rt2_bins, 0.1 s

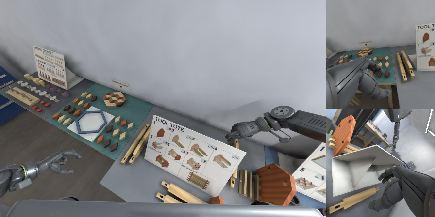R 385 -338 205, 9 20 -98, -20 96 18, 57, tips 12 5 105, 20 74 106, 5 74 106, -8 34 55, -18 33 50. L 253 379 205, -1 -51 -86, -100 2 0, 42, tips 13 -12 105, 20 -67 105, 5 -67 105, -8 -34 55, -18 -33 50. Base. Camera 128 1 739, 63 1 -78, 2 -100 0

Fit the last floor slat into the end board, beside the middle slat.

0 129 132 120 126 126 143 76 128 128 128 128 128 128 128 128 128 128 128 128 128 128 128 128 128 128 128 128 128 122 128 128 128 128 128 128 128 128 128 128 128 128 128 128 128 128 128 128
